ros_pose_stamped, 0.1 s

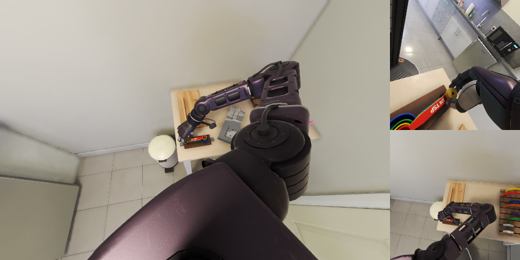R 325 -184 45, 0 0 -100, 8 100 0, 18, tips 11 23 104, 21 54 106, 5 53 105, -8 36 47, -19 36 43. Base. Head -40 62. Camera 100 -45 629, 36 -31 -88, -65 -76 0
pose: {position: {x: 0.3247, y: -0.1843, z: 0.0451}, orientation: {x: 0.040, y: 0.999, z: 0.002, w: 0.000}}
gripper: {position: 0.0182}
thumb: {thumb_x: 0.0114, thumb_y: 0.0226, thumb_z: 0.1040}
index: {index_x: 0.0206, index_y: 0.0537, index_z: 0.1058}
middle: {middle_x: 0.0047, middle_y: 0.0531, middle_z: 0.1054}
ring: {ring_x: -0.0085, ring_y: 0.0358, ring_z: 0.0469}
little: {little_x: -0.0186, little_y: 0.0356, little_z: 0.0427}
base: {forward: 0.0000, left: 0.0000, turn_left: 0.000}
head: {pan: -0.704, tilt: 1.077}

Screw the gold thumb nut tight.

pose: {position: {x: 0.3242, y: -0.1845, z: 0.0450}, orientation: {x: 0.040, y: 0.999, z: 0.002, w: 0.000}}
gripper: {position: 0.0209}
thumb: {thumb_x: 0.0104, thumb_y: 0.0206, thumb_z: 0.1040}
index: {index_x: 0.0216, index_y: 0.0567, index_z: 0.1058}
middle: {middle_x: 0.0037, middle_y: 0.0561, middle_z: 0.1054}
ring: {ring_x: -0.0078, ring_y: 0.0355, ring_z: 0.0468}
little: {little_x: -0.0186, little_y: 0.0345, little_z: 0.0427}
base: {forward: -0.0001, left: 0.0000, turn_left: 0.000}
